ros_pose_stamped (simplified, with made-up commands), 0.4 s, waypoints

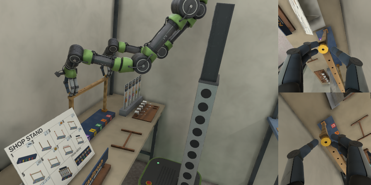R 604 88 335, -4 1 -100, -92 38 4, 32, tips 0 -25 145, 12 24 146, -12 25 146. L 589 515 337, -4 2 -100, 91 -41 -4, 32, tips 0 25 145, 12 -24 146, -12 -25 147. Base. Camera -125 1424 794, 30 -88 -36, -93 -36 10
right_pose: {position: {x: 0.6037, y: 0.0879, z: 0.3354}, orientation: {x: 0.557, y: -0.830, z: -0.016, w: 0.012}}
right_gripper: {position: 0.0321}
right_thumb: {thumb_x: 0.0000, thumb_y: -0.0250, thumb_z: 0.1452}
right_index: {index_x: 0.0115, index_y: 0.0240, index_z: 0.1465}
right_middle: {middle_x: -0.0115, middle_y: 0.0245, middle_z: 0.1461}
left_pose: {position: {x: 0.5887, y: 0.5150, z: 0.3368}, orientation: {x: -0.838, y: -0.545, z: 0.013, w: 0.018}}
left_gripper: {position: 0.0325}
left_thumb: {thumb_x: 0.0000, thumb_y: 0.0253, thumb_z: 0.1448}
left_index: {index_x: 0.0115, index_y: -0.0237, index_z: 0.1461}
left_middle: {middle_x: -0.0115, middle_y: -0.0248, middle_z: 0.1465}
base: {forward: 0.0000, left: 0.0000, turn_left: 0.000}

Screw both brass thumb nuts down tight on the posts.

right_pose: {position: {x: 0.6031, y: 0.0891, z: 0.3344}, orientation: {x: 0.810, y: -0.587, z: -0.011, w: 0.013}}
right_gripper: {position: 0.0323}
right_thumb: {thumb_x: 0.0000, thumb_y: -0.0245, thumb_z: 0.1452}
right_index: {index_x: 0.0115, index_y: 0.0242, index_z: 0.1464}
right_middle: {middle_x: -0.0115, middle_y: 0.0247, middle_z: 0.1461}
left_pose: {position: {x: 0.5883, y: 0.5165, z: 0.3360}, orientation: {x: -0.587, y: -0.809, z: 0.015, w: 0.012}}
left_gripper: {position: 0.0327}
left_thumb: {thumb_x: 0.0000, thumb_y: 0.0253, thumb_z: 0.1458}
left_index: {index_x: 0.0115, index_y: -0.0234, index_z: 0.1461}
left_middle: {middle_x: -0.0115, middle_y: -0.0253, middle_z: 0.1465}
base: {forward: 0.0000, left: 0.0001, turn_left: 0.000}
